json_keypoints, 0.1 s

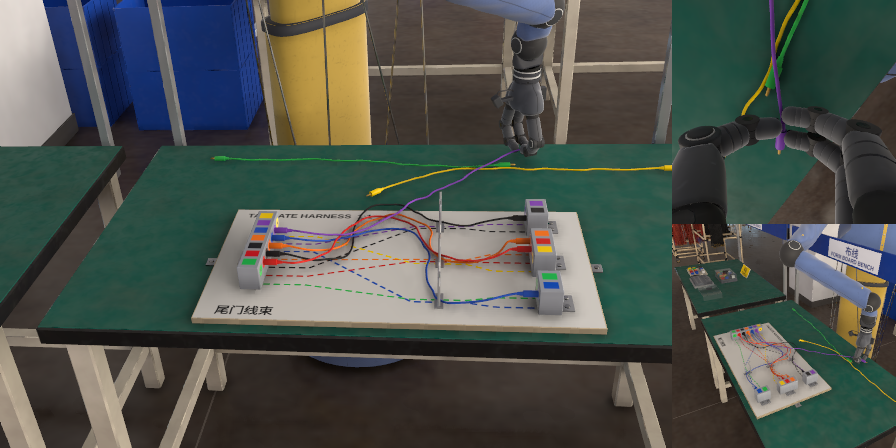R 601 28 25, 0 0 -100, -93 37 0, 0, tips 0 -14 158, 15 7 159, -15 11 161. Base. Camera 1666 -1317 882, -68 51 -52, 62 78 -6
{"arm": {"points": [601.3, 28.2, 145.2, 610.3, 24.6, 25.1, 591.3, 32.1, 25.2], "thumb": [0.0, -13.9, 157.9], "index": [15.2, 6.8, 158.9], "middle": [-15.2, 11.2, 160.7]}, "base": [0.0, 0.0, 0.000]}

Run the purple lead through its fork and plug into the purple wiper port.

{"arm": {"points": [601.3, 28.5, 145.3, 610.1, 24.7, 25.3, 591.3, 32.2, 25.4], "thumb": [0.0, -9.3, 155.4], "index": [15.2, 4.0, 156.7], "middle": [-15.2, 5.0, 157.8]}}
